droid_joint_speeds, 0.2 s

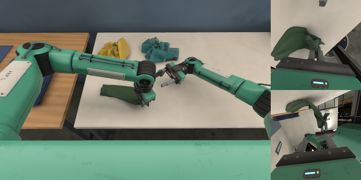R joints 51 40 -74 75 -24 83 -107, 525 -123 133, -47 88 1, -88 -47 0, 64. L joints 75 14 -98 109 73 -84 35, 428 -40 92, 0 0 -100, -88 -47 0, 7. Torso joints 687. Base. Head 0 57. Camera 125 -1 664, 54 0 -84, 0 -100 0

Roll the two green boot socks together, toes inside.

[-0.15, 0.02, -0.10, 0.22, -0.03, -0.24, -0.13, 0.44, 0.18, 0.11, 0.17, 0.01, 0.23, -0.12, -0.15, 0.94, 0.001, 0.000, 0.000, 0.00, 0.00, 0.00]
